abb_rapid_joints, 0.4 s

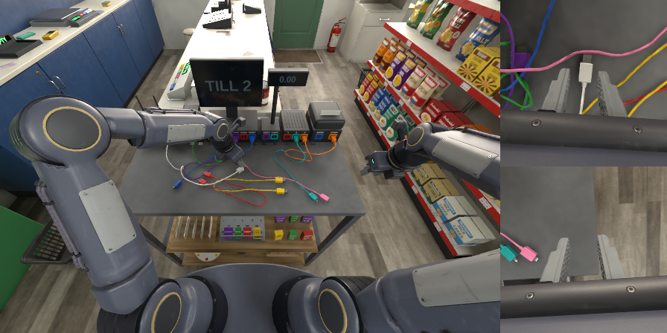R joints -3 2 -26 110 -13 43 -19, 415 -383 1010, 34 0 -94, 1 -100 0, 31. L joints -8 36 14 97 -27 39 -13, 519 45 942, 23 -26 -94, -74 -67 0, 31. Torso joints 498. Base. Head 0 52. Camera 47 -1 1505, 62 0 -79, 0 -100 0
T_ROB_R: MoveAbsJ [-3.2,1.5,-25.8,110.1,-12.9,42.9,-19.1], vmax, fine, tool0;
T_ROB_R: g_MoveTo 31.0;
T_ROB_L: MoveAbsJ [-7.6,36.3,13.7,97.1,-26.7,39.0,-12.8], vmax, fine, tool0;
T_ROB_L: g_MoveTo 30.7;
Set_torso [498.1];
Set_base [0.0,0.0,0.0];
Set_head [-0.1,51.7];

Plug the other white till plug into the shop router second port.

T_ROB_L: MoveAbsJ [-7.4,40.4,11.6,99.2,-29.0,32.8,-12.2], vmax, fine, tool0;
T_ROB_L: g_MoveTo 27.9;
Set_head [-0.2,51.5];
